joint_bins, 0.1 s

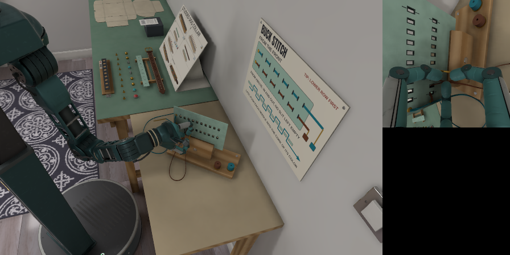R joints 83 10 118 73 -67 138, 336 -392 135, 77 -21 -61, -54 30 -79, 16, tips 0 -17 136, 14 8 137, -14 8 136. Torso joints 581. Base. Camera -194 -753 889, 56 37 -74, 59 -81 4

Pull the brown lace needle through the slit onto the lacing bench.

126 128 130 120 131 135 28 128 128 128 128 128 128 128 128 128 128 128 128 128
